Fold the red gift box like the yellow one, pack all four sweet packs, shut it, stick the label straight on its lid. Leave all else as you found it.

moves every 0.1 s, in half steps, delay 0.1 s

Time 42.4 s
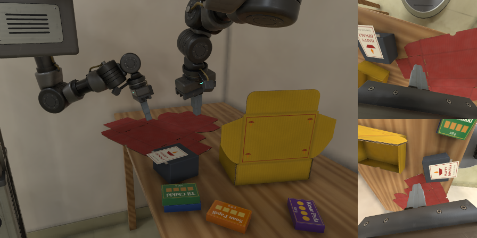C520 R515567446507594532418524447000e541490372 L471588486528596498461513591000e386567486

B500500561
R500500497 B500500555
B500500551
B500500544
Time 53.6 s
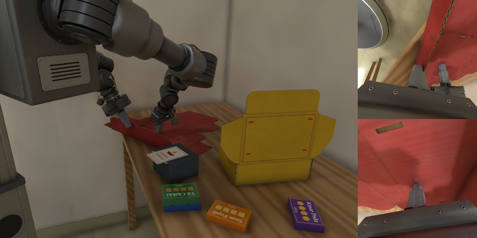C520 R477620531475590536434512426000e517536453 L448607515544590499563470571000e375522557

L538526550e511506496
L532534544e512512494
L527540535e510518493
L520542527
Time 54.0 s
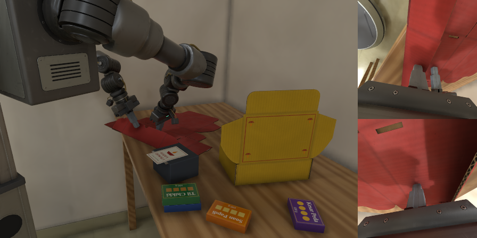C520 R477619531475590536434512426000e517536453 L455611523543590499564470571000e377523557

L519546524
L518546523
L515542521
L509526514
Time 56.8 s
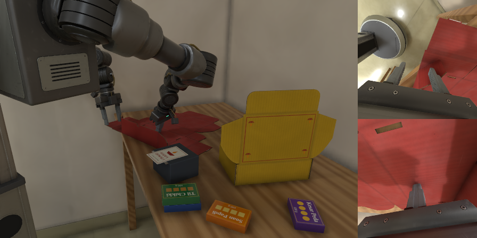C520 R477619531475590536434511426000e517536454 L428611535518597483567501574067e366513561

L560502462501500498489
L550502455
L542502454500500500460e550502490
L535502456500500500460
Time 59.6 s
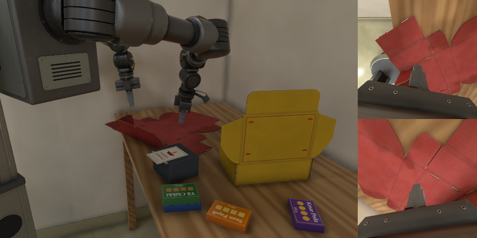C520 R505605524486597521506522403000e527512454 L444596557512599497599488504000e382496559

R577510460492436467500 L520532581524570505500
R577514460493436465500 L521540583524572505500e543530485
R573520462495438466500 L519548579521568505500e537546483
R559544467495450474500 L515572558516552505500e531570481
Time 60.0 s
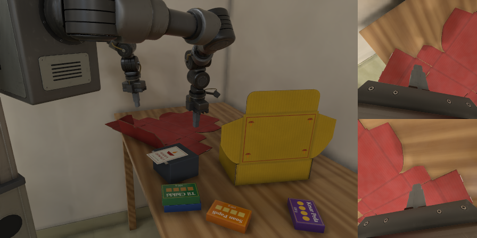C520 R521607515501599514552511415000e528506454 L448603574510599507589494455000e391499556

R545564476497462480500e500542493 L508588536510532503500
R524552488497480490500e498544493 L504568515506514499500
R511524496e498522496
hold
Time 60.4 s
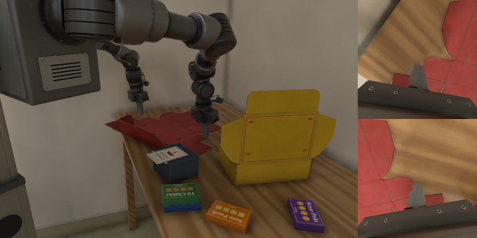C520 R530617510511599513574500433000e528511452 L450617583510599512574500433000e397512552

R497498498501500498500 L498500496500500500500
hold
R500500500
hold
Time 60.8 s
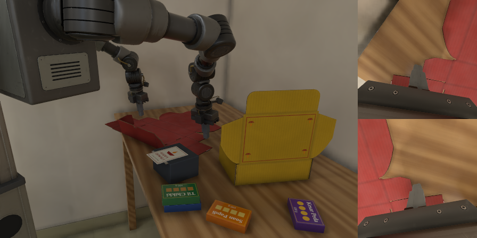C520 R530617510512598513575500433000e528512452 L450617583511599513574500433000e397512552

hold
hold
R497498500 L495498496
hold
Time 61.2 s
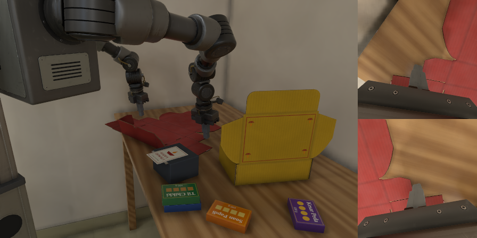C520 R531617510512598513574500433000e528512452 L450617583511599513574500433000e397512552

hold
hold
R498512499 L503514500
R498524499500502500500 L504524498e503532492
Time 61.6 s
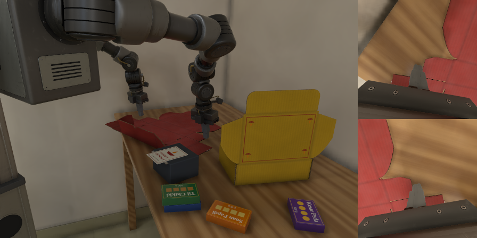C520 R530617510512598513574500433000e528511453 L450617582511599513574500433000e397512552

R496524499 L506524495
R495512504 L506510495
R491502508 L510502493
R490500507 L510500490
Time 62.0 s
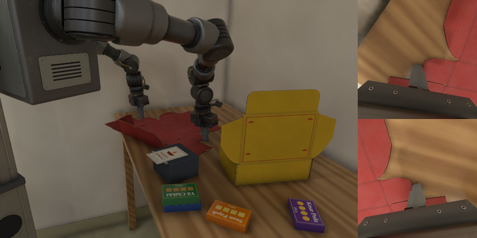C520 R530621511512598513574500433000e527514453 L451621581511599513574500433000e397516551

R491496506 L508496493
R494490505 L505490496
R492480507 L506480495
R492472507 L508472493
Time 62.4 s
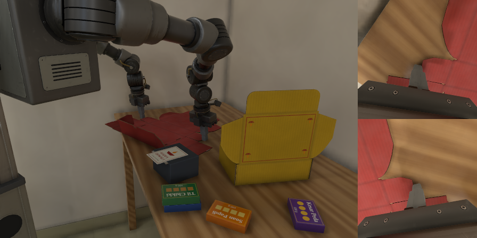C520 R529620511512598512574499432000e526514454 L452620581510599513574501433000e398516551

R487464511 L511464488498502499500
R482458514 L516458485
R476454522 L524454478
R470454527 L531456471
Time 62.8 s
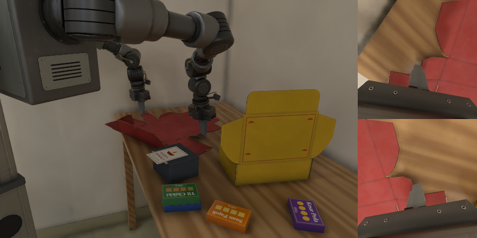C520 R527612512513598512574499432000e527509454 L453612580510599513574502433000e398511552

R460460535 L539462464
R455468541 L545470459
R450484545 L550484455
R455492544502500501500 L551492458497500498500
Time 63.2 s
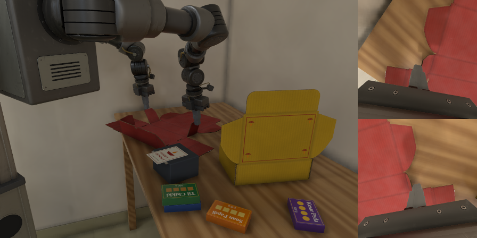C520 R520605519512598513574499433000e523505458 L460605573511599513574501433000e401505551

R452500544507500508500 L549500457493500492500
R451506543514500515500 L549506454488500486500
R453518540517500520500 L545522456483500480500
R456534540519500521500 L544534460479500477500
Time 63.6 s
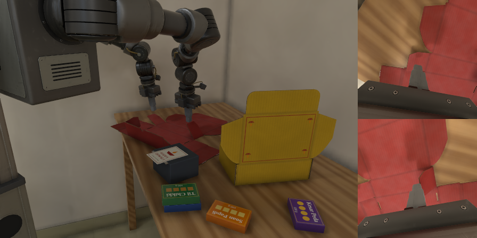C520 R511605528506598518574508433000e518506463 L470605564517598507574492433000e405506548

R463548537519500521500 L538546468481500479500
R466554532517500520500 L534552470481500481500
R476550519514500515500 L524550478486500485500
R484540511510500510500 L513540485490500490500
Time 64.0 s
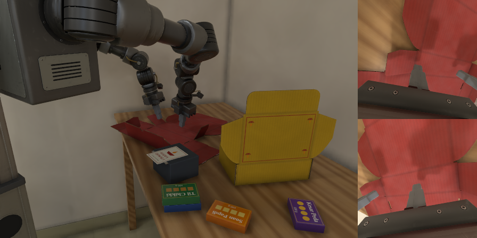C520 R503615535492595530571526435000e518516461 L477615557530595494571474435000e404516547

R494524505 L505524494
R499506502 L500508500
R509474492496500495500 L491474508506500505500
R519446481491500488500e513444509 L481446519512500511500
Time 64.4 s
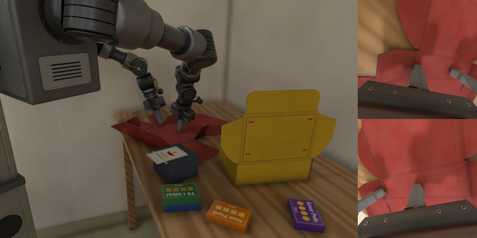C520 R502619536489594532570530436000e517521460 L478619556533594491571470436000e405521546

R535434469486500482500 L467432531518500516500
R548442456478500479500 L452442542519500521500
R564454450470498480500 L444454556516500532500
R566460454463498486540 L448462561509502539540
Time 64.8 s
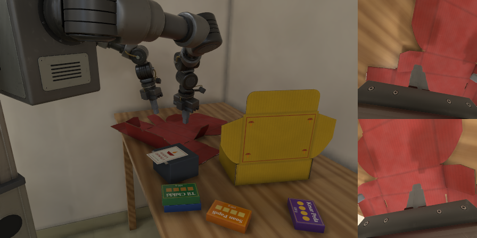C520 R509607529501598522573514433000e520510461 L471607563521598503573486433000e403511549

R543462475468500496540 L472462539501502533540
R511462496479500505540 L494462511495500521540
R491476506484500508528 L506478492491500513540
R487496508488500509500 L508496489490500510531
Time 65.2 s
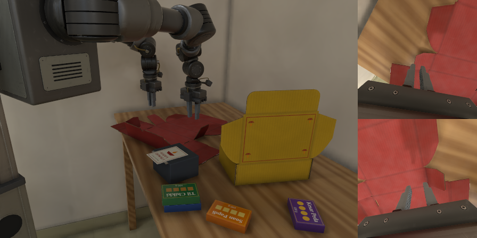C520 R517599525502600503574500433038e514503466 L466599570502600503574500433020e413505543

R490528507492500507500 L509528492
R496554505498500503486 L508552496498500503488
R498556503 L504556495
R495542504 L505542494
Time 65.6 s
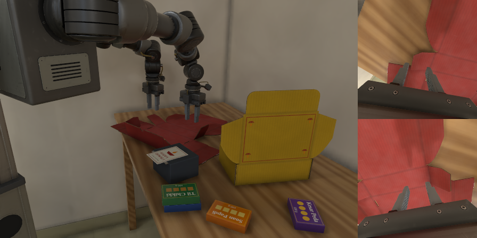C520 R515606526498600499574500433035e506508471 L468606568498600498574501433044e422511535

R496520502 L502520497
L501508498
hold
hold
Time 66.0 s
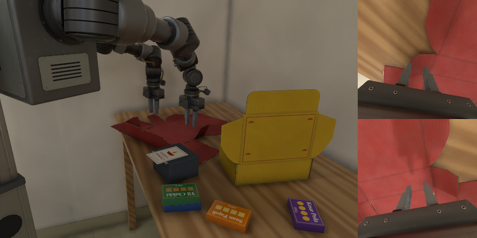C520 R514610526498600499574500433030e502513472 L468610568498600499574501433030e424516531

hold
hold
R500500500
hold
hold
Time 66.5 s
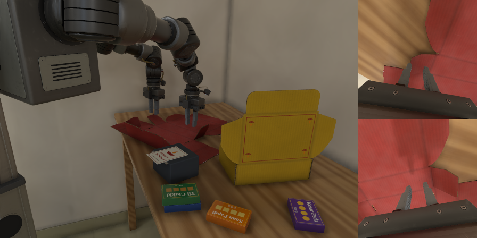C520 R514610526498600499574500433030e503513472 L468610568498600499574501433030e424516531

hold
hold
R499506494514500495470 L507502490500500490470
R499510494530502490500e608500431 L517500480501498478500
R498506496542504486500e621514413 L525494476503498472500
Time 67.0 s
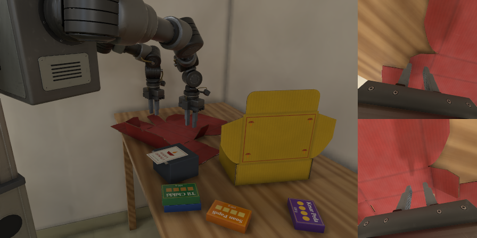C520 R514611526501600504574502433022e505513470 L469610567502600499574498433026e422516533

R498510499533502489500 L533492469504498468500
R498522499 L536494464503498462500
R499536502504500501500 L548508456501498468500
R498540503 L560528445
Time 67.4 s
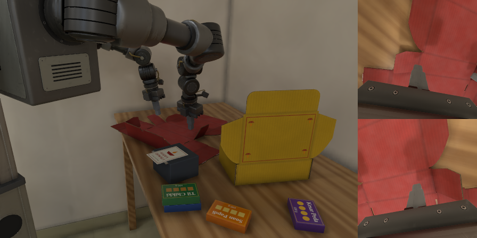C520 R514614525507597522573510433000e521516458 L476609560524597502573483434000e406514547

R500536500 L555544449
R505530496500500500500 L534548468
R495520504 L510544490
R481512516 L498536499
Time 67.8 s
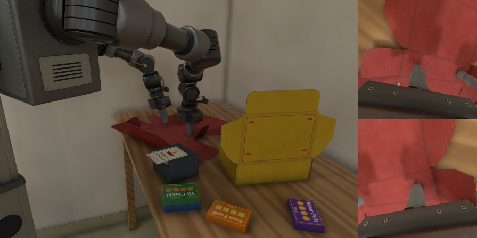C520 R514620526506597523573511433000e520521458 L485617552528596501572480434000e411520542

R464512528 L489524512
R453512540 L479514519
R446512542 L465512527e471494523
R449514542 L457512535
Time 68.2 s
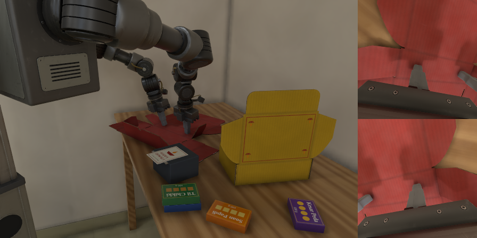C520 R509620530508597521573509432000e514522462 L482620554528596502572480434000e411523541

R462514532 L452512539
L457512535
R491514506 L468512526
hold
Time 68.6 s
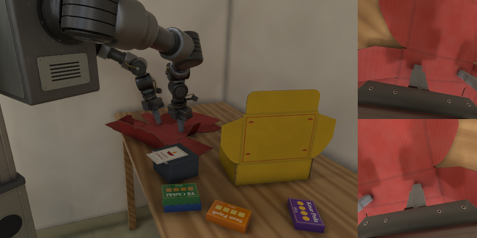C520 R503620535507597522573510433000e507523467 L475620559530596500571478434000e404521546

R501512498 L489492512
L489464512
R502512497 L474446525502500504500
R501512498 L447448548503500510500
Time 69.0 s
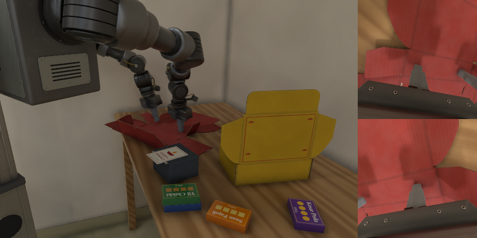C520 R503620535506597522573510433000e508523466 L473615561528596501572479434000e402519548

L427464565502500511500
L418478574503498510500
L418504571502498507500
R501516498 L431532563
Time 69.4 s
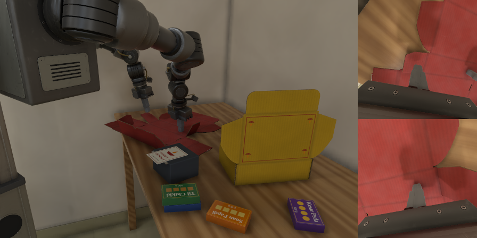C520 R503620535506597522573511433000e508523466 L458608574522597504574486434000e393511554

L454538543
hold
hold
hold
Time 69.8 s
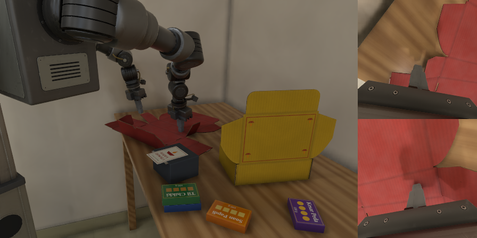C520 R503620535506597522573511433000e508523466 L450613581522598504574486434000e387514556

L502502501
hold
hold
L504504505
hold
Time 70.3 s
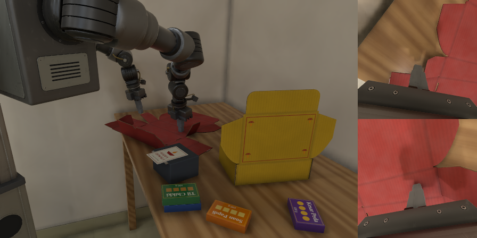C520 R503620535506597523573511433000e508523466 L450613581521598504574486434000e387514556

L505504504
hold
hold
hold
L507514498499502502500
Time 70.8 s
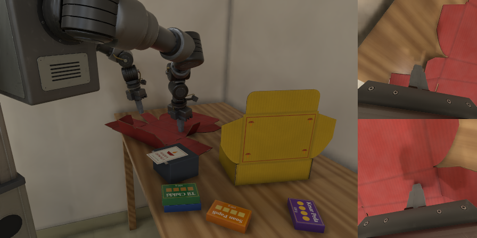C520 R503620535506597523573511433000e508523466 L451614581521598504574487434000e388514556

L514524495
L517516490
L517496490
L521474485
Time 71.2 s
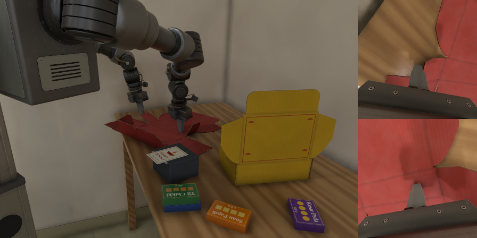C520 R503620535506597522573511433000e508523466 L453616579521598503573487433000e391516554

L527462480
L537460470
L543464465
L551472458
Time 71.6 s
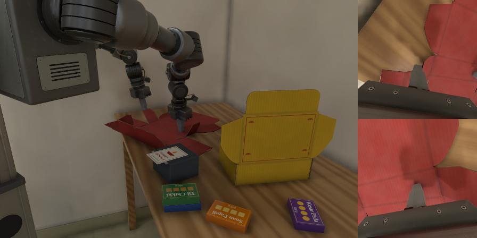C520 R503620535506597523573511433000e508523466 L459608574521598504573487433000e393511554

L552482456
L552492456502500501500
L552500456e547498477
L551516458495500496500e537508477
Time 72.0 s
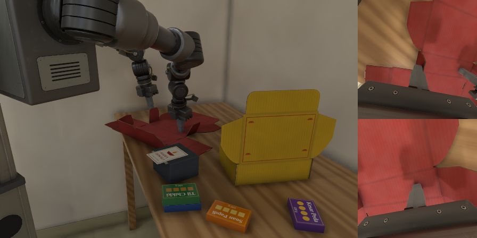C520 R503620535506597522573511433000e508523466 L468605566521598504573488433000e399510552

L547532463490500490500
L539550467483500485500
L534556470483500483500
L524554481486500485500
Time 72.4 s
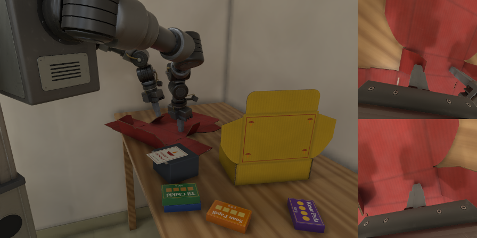C520 R503620535506597523573511433000e508523466 L476612558527596497572477435000e404514548

L516542489492500491500
L508528496495500496500
L503510500498500499500
L494482508505500504500
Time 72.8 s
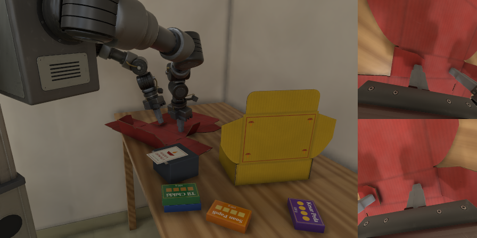C520 R503620535506597523573511433000e508523466 L479618556533594492571470436000e405522546

L484454518512500511500
L468440533517500517500
L455446544518500523500
L446456560516500532500
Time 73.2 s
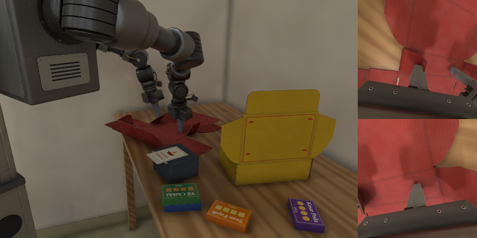C520 R503620535506597523573511433000e508523466 L474609560525597500573481434000e403515548

L447462565513500537540
L470462540503502530540
L494464511494500518540
L509478494489500514540
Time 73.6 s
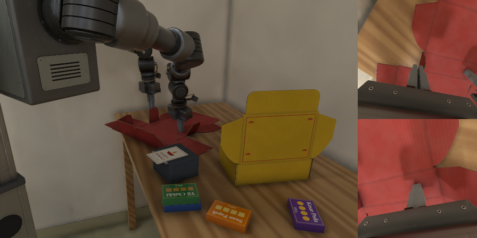C520 R503620535506597523573511433000e508523466 L466601569506600506574500433010e409507546

L513502492489500512527
L513532492
L507554498498500503485
L504558498
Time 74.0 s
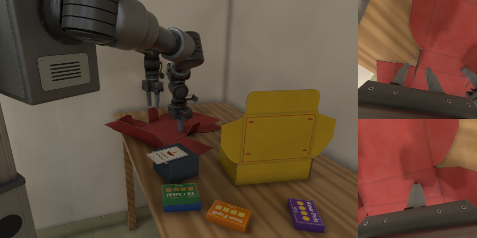C520 R503620535506597523573511433000e508523466 L468602568500600500574500433044e419508538

L506544499500500500460
L507524498500500500460
R502510497 L507510498500500500472
R502478497 L504504501
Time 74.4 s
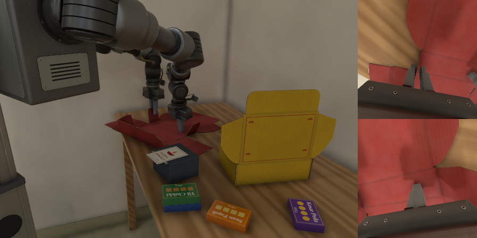C520 R503620535506597523573511433000e508523466 L468610567499600500574500433006e423516533

R508440493
R529414477500500503500
R550416452500498507500
R571432433500498507500
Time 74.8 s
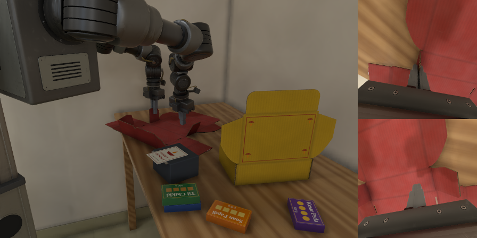C520 R507608531505597522573511433000e514516464 L469610567499600500574500433002e423516532

R577452430498498506500
R571498433
R556538447
R532544467499500502500
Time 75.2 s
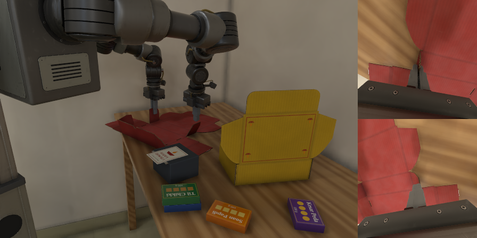C520 R521603518502598522573513433000e531509450 L469610567499600500574501433002e423516532

hold
hold
R498502503
hold
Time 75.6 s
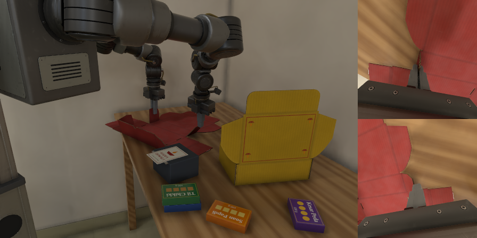C520 R524606515502598522573514433000e534512446 L469610567499600500574501433002e423516532

R494504508
R487506518
R469502532
R450496548
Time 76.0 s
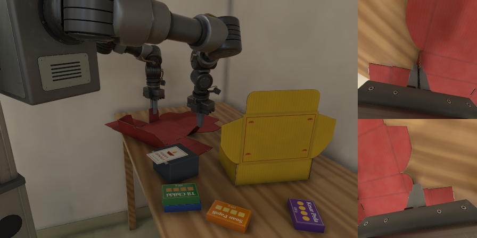C520 R523606516502598522573513433000e533512447 L468610567498600501575502433002e423516532

R438496557
R442500555498500499500
R450504548502500501500
R455520541507500508500
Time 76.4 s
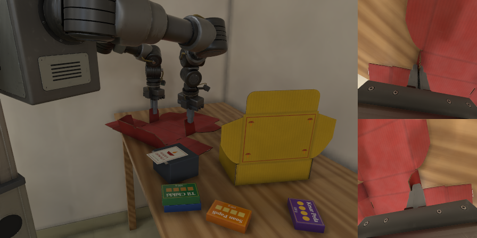C520 R512605527502598521573513433000e524512456 L469610567499600500574500433002e423516532

R461540536512500514500
R463552533515500516500
R471552526514500515500
R481546516511500513500
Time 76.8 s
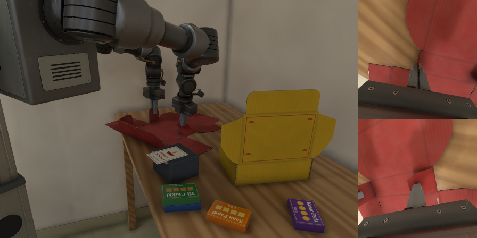C520 R504613534493596529572525435000e519519459 L469610567499600500574501433002e423516532

R490534510507500508500
R496520505
R504494498500500497500
R513466489493500492500
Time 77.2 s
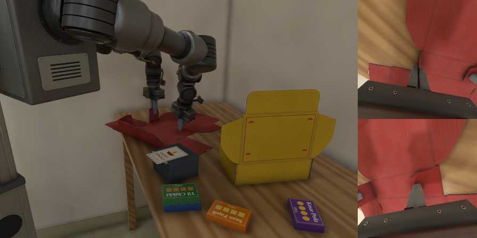C520 R503618535489594532570530436000e518525458 L469610567499600500574501433002e423516532

R527444477488500486500
R540438465483500480500
R556450454477500478500
R570458449467498481500
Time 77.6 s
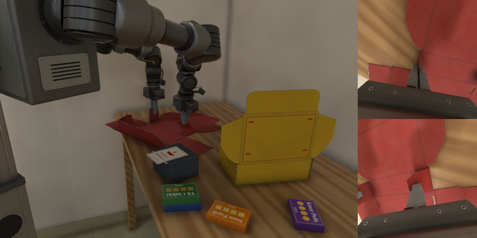C520 R508608530499597524573517434000e520517459 L469610567499600500574500433002e423516532

R558460461467498488540
R526458485474500498540
R500468503484500505540
R490484510488500509540
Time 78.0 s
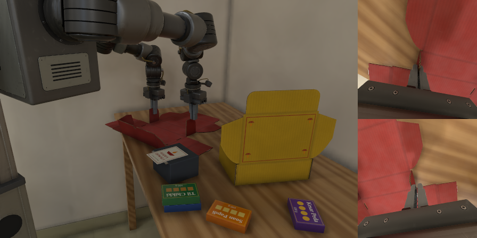C520 R517600524504600505574500433012e517509463 L469610567499600500574501433002e423516532

R490514507490500507500
R494544505
R495556504499500502485
R496550505
